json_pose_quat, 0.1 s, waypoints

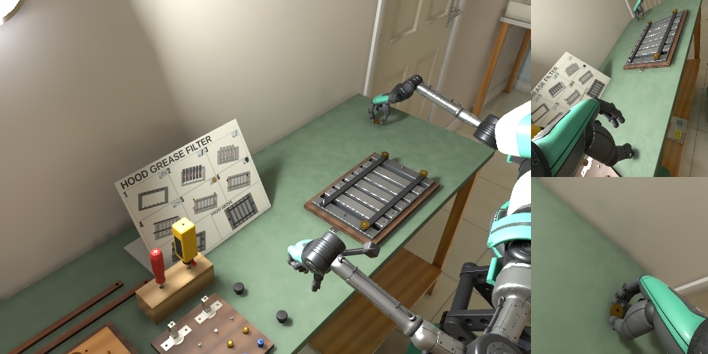R 629 -565 16, 0 -1 -100, 97 -24 0, 19, tips 15 29 124, 24 62 126, 6 64 125, -10 41 62, -21 40 55. L 470 401 154, 0 1 -100, -63 78 1, 37, tips 15 -21 125, 24 -73 125, 7 -73 125, -10 -40 66, -21 -40 59. Base. Camera 227 1054 991, 39 -68 -62, -87 -50 1
{"right": {"position": [0.629, -0.565, 0.016], "rotation": [0.004, 0.789, 0.615, -0.005], "gripper": 0.019, "thumb": [0.015, 0.029, 0.124], "index": [0.024, 0.062, 0.126], "middle": [0.006, 0.064, 0.125], "ring": [-0.010, 0.041, 0.062], "little": [-0.021, 0.040, 0.055]}, "left": {"position": [0.470, 0.401, 0.154], "rotation": [0.000, -0.332, 0.943, 0.004], "gripper": 0.037, "thumb": [0.015, -0.021, 0.125], "index": [0.024, -0.073, 0.125], "middle": [0.007, -0.073, 0.125], "ring": [-0.010, -0.040, 0.066], "little": [-0.021, -0.040, 0.059]}, "base": [0.000, 0.000, 0.000]}

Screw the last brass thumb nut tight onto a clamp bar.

{"right": {"position": [0.629, -0.555, 0.056], "rotation": [0.005, 0.789, 0.615, -0.004], "gripper": 0.004, "thumb": [0.016, 0.036, 0.122], "index": [0.023, 0.057, 0.124], "middle": [0.006, 0.060, 0.124], "ring": [-0.010, 0.041, 0.059], "little": [-0.021, 0.040, 0.054]}, "left": {"position": [0.470, 0.402, 0.154], "little": [-0.022, -0.039, 0.059]}}
